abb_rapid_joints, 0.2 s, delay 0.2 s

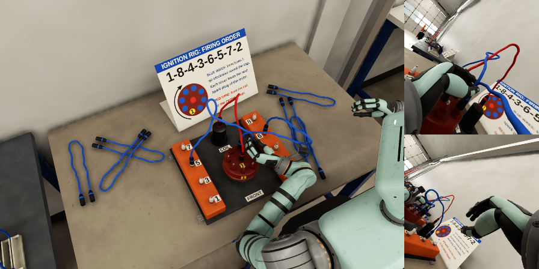R joints -24 71 14 122 -13 45 56, 361 -285 236, 51 71 -48, 24 42 87, 22, tips 12 22 104, 20 57 105, 5 57 105. L joints 27 6 -57 105 51 127 -75, 449 67 182, 100 0 4, 1 -98 -22, 1, tips 14 -35 103, 20 -50 105, 6 -49 105. Torso joints 259. Base. Camera 5 449 1052, 52 -23 -83, -44 -90 -3
T_ROB_R: MoveAbsJ [-23.8,71.2,13.8,122.5,-12.6,45.2,56.4], vmax, fine, tool0;
T_ROB_R: g_MoveTo 22.1;
T_ROB_R: Set_thumb [12.2,22.1,104.2];
T_ROB_R: Set_index [19.7,56.8,105.1];
T_ROB_R: Set_middle [5.2,56.8,104.7];
T_ROB_L: MoveAbsJ [26.5,5.9,-56.7,104.5,51.2,127.1,-75.0], vmax, fine, tool0;
T_ROB_L: g_MoveTo 1.1;
T_ROB_L: Set_thumb [13.6,-35.4,102.8];
T_ROB_L: Set_index [19.7,-49.8,105.1];
T_ROB_L: Set_middle [5.6,-48.6,104.6];
Set_torso [259.5];
Set_base [0.0,0.0,0.0];

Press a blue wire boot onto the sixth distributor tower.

T_ROB_R: MoveAbsJ [-23.7,71.3,13.7,122.4,-12.6,45.1,56.4], vmax, fine, tool0;
T_ROB_R: Set_thumb [12.1,22.1,104.3];
T_ROB_R: Set_index [19.7,56.7,105.1];
T_ROB_R: Set_middle [5.4,57.4,104.8];
T_ROB_L: MoveAbsJ [26.3,6.1,-57.2,102.8,51.2,127.5,-73.4], vmax, fine, tool0;
T_ROB_L: g_MoveTo 0.5;
T_ROB_L: Set_thumb [14.4,-47.8,97.6];
T_ROB_L: Set_index [18.5,-42.3,101.8];
T_ROB_L: Set_middle [4.8,-42.4,101.6];
